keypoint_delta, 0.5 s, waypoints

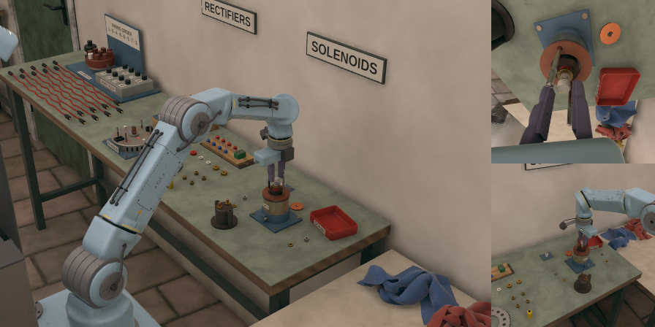R 85 936 1642, 0 100 -1, 79 0 61, 23. Camera 1080, 0 48 88, 100 1 0

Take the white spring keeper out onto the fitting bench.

R498505498518500515481499486
